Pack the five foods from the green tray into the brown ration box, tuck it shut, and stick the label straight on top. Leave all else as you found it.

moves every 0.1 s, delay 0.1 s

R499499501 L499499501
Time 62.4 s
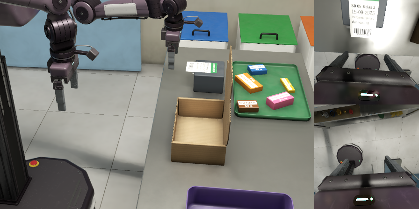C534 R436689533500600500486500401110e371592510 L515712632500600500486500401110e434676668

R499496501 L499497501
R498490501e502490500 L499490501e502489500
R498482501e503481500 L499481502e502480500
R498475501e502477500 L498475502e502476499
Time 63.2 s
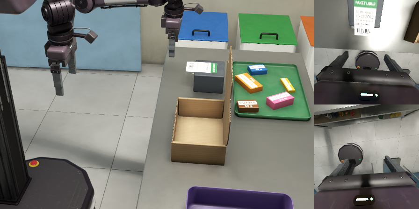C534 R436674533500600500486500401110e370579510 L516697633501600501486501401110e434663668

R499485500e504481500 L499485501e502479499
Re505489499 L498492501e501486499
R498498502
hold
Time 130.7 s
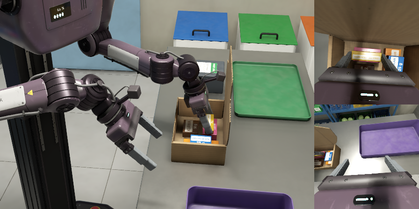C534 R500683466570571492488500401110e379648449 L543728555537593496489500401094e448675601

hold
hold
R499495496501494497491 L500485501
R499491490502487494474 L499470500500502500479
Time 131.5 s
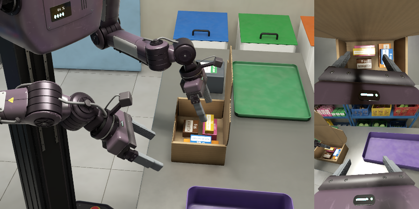C534 R499676458578558524526505404084e370639445 L537712553535593489468500405090e456674615

R495481480504474489468 L476484491501522502460
R495481481504474489466 L483489494500517501460
R495482481505475489500 L492494497500509501469
R495483483505476489489
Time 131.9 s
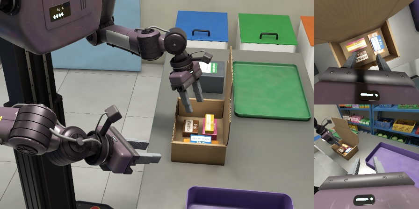C534 R497669449572545553558504418036e375636442 L529707549529594481445500416055e451673616

R496485488503482492500
R498489494502488495500e527483491 L500500502
R498495499e515488494
R498498501
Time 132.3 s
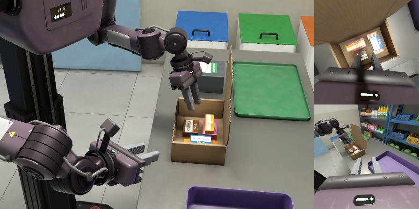C534 R496664443561534571576500435030e390629437 L529707549528594482445500417030e452672617

hold
hold
B500500501
B500500507
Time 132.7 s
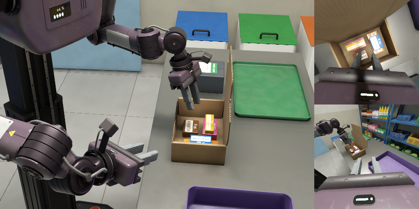C534 R495664443561534571576500435030e390629437 L529707549529594481445500416030e452672616

B500500519
B500500533
B501500545
B501500554
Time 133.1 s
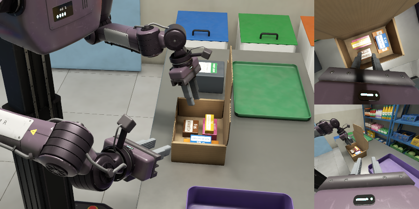C534 R506664451554534577582500442030e402629435 L530707560530594484453500412030e446672619

B500500563
B500500569
B501500572
B501500573
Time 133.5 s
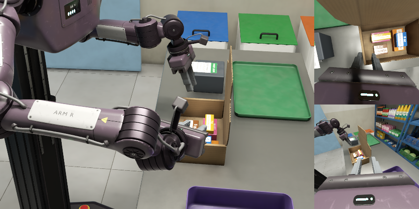C534 R528664472537534586592500460030e429629434 L528707583533594491472500404030e434672624

B500500571
B500500566
R498499501500500499500 B501500559
R498499501 B501500550
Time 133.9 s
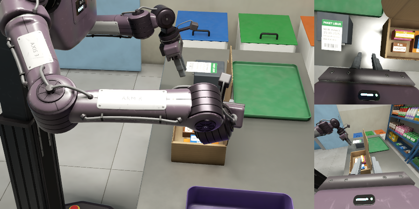C534 R544664496519534592598500480030e455629439 L521707605534594498493500400030e421672626

B500500539
B500500527
B500500514
hold
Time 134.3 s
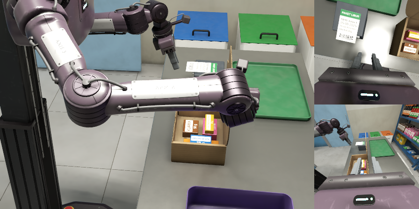C534 R549664508510534593599500489030e466629443 L517707614534594501502500400030e415672626

hold
hold
hold
hold
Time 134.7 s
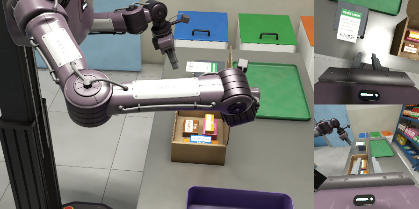C534 R549664507511534593599500489030e466629443 L517707614534594501502500400030e415672626

hold
Le499500498
Le494499494
Le492498491
Le493498490
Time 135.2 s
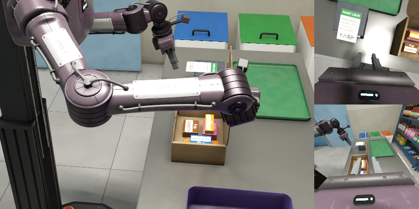C534 R549664507511534593599500489030e466629443 L517707614534594501502500400030e412672624

Le494498490
Le495499489
Le497500489
Le499500489
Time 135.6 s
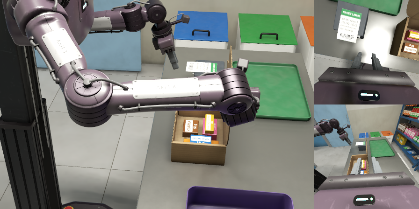C534 R549664507511534593599500489030e466629443 L517707614534594501502500400030e410671620

hold
Le502501489
hold
Le505503488
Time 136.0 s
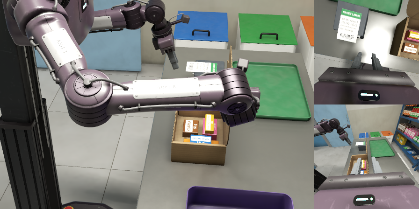C534 R549664507511534593599500489030e466629443 L517707614534594501502500400030e409671617

Le508504486
Le509504488
Le510504489
Le511504489
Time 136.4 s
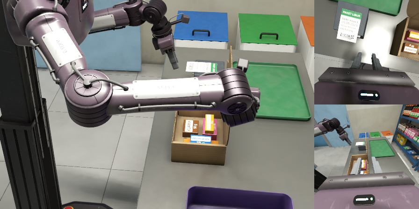C534 R549664507511534593599500489030e466629443 L517707614534594501502500400030e411672613

Le513504489
Le515504489
L502499499500501499500e516505491
L519492493499503495500e520509509
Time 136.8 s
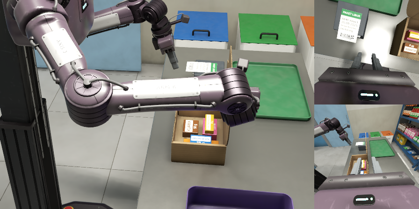C534 R549664507511534593599500489030e466629443 L517706614535594501502500400030e417674608

L537485485499505490500e527509529
L545482482499507488500e532507540
L545482483498508488500e534504536
L539482484497512489500
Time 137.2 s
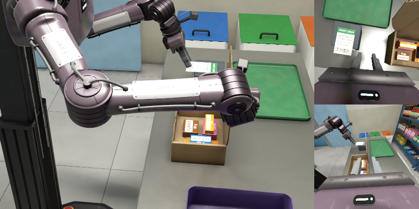C534 R549664507511534593599500489030e466629443 L534700607548588497493500400030e430677623

L532484485497516491500
L524486487497520493500e535504470
L517488489497522494500e542501480
L511491493498517496500e533497528
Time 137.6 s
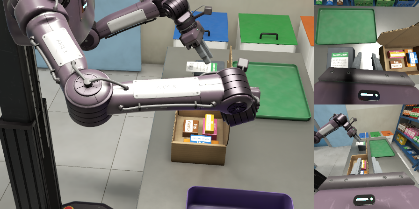C534 R549664507511534593599500489030e465629443 L547694601555581479467498405030e445678615

L504496499499512499500e520493557
L499499502499510500500e514492545
L500498499498509500500e513494525
L501497497498509500500e513494518
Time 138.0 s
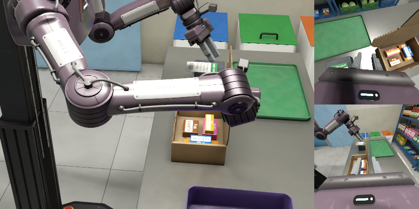C534 R549664508511534593599500489030e465629443 L550692600552579468450497413030e451675633

L502497497499509499500e512492519
L504495495499515498500e518486530
L506493494497523498500e527478539
L507492496497527498500e532473538
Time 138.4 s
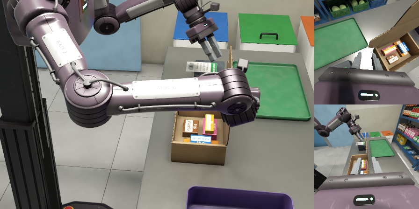C534 R549664507511534593599500489030e465629443 L552690597545577456433497426030e458669646

R499499503 L507491496497528497500e534470532
R500503512 L506491495496528497500e536467527
R501508524 L505491495496528498500e538463522
R503511533 L505491495497528498500e541459517
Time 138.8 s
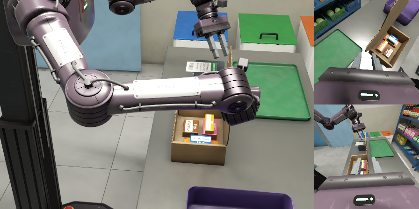C534 R550665511511534593599500489030e466631444 L555687595524573437408496460030e473655659

R504512537500500500500 L506491496497528497500e543455511
R502510529 L505491497497526497500e541455503
R501505516500500500470 L504492498497523498500e539455496
R499501506 L502494499498516499500e529467493
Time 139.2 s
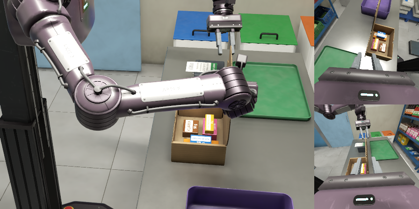C534 R551670524510534593599500489030e468635448 L558684593502570429400499497030e486640662

L500496500500506499500e514485495
R497499500
hold
hold
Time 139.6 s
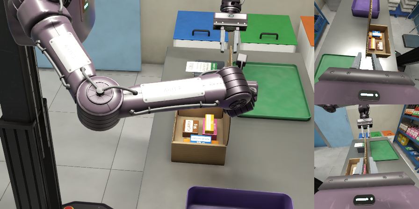C534 R552670525510534594599500489009e469636448 L559683593492569428401500511030e493631662

hold
hold
hold
hold
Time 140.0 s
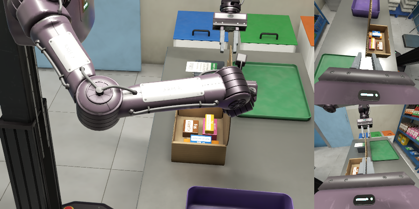C534 R551670525510534593599500489002e469636448 L559683593492569428401500511030e493632661

hold
hold
R498499500 L498499500
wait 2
R489500501498500489500 L498499499
R480501502497500477500
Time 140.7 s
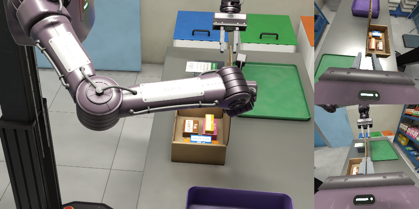C534 R550670526512534593599493490002e466637447 L559683593492569428401500510030e493632662

R475503502496500471500
R475505502496500467500
R477507501495500463500
R480509501495500461500 L499500500
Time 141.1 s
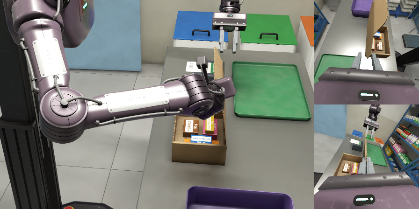C534 R539672527528529592584447491002e447638439 L559682593493569428401500510030e493632661

R485510501495500461500
R489511501495500461500
R492512501495500461500
R494513501495501461500
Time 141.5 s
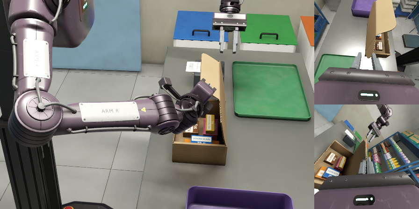C534 R534677527541514590540408496002e437639438 L559683593492569428401500511030e493632661

R497513501495501461500
R498513500495500461500
R500513500495500462500
R502512500495500464500
